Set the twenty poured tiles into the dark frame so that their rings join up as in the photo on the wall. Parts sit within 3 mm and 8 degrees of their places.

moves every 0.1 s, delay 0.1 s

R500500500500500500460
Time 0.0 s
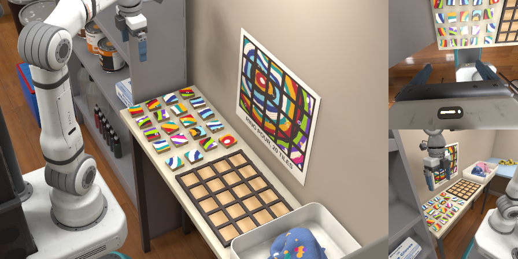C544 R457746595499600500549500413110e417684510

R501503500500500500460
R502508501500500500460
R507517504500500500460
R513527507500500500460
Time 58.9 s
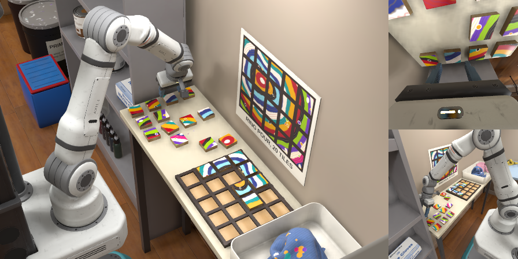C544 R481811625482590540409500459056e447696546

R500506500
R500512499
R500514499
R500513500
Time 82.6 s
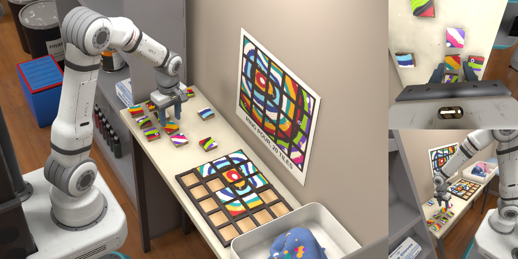C544 R482811587500600499420499440047e437689533

hold
hold
R500506500500500500509
R500513500
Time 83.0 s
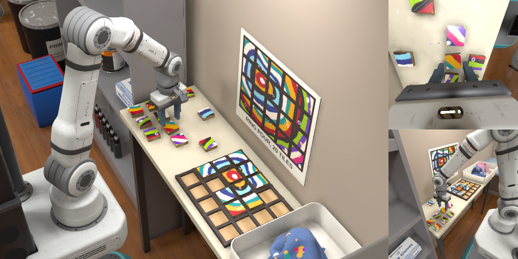C544 R481811588499600500420499440047e438690534

R500515500
R499512500
R499509500
R500506500
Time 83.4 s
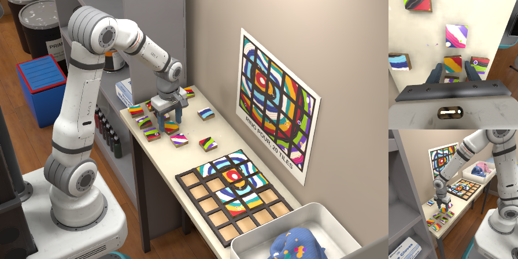C544 R481817588499600499420499440056e440691538

hold
hold
hold
R500500500500499500479
hold
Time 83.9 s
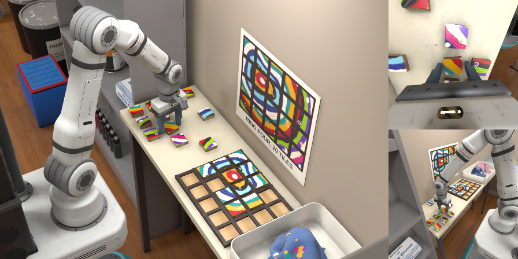C544 R481819588499600500420499439056e441691538

hold
hold
hold
hold
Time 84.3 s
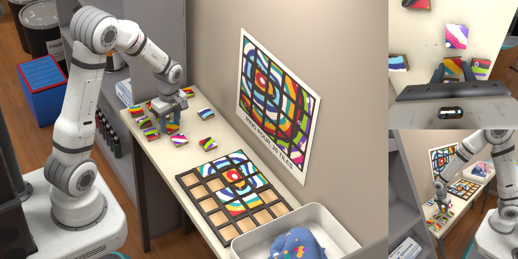C544 R481819588499600500421499439043e441691538

R500496500
R500489500
R502483498
R505481495500498500500
R513482487500493500500
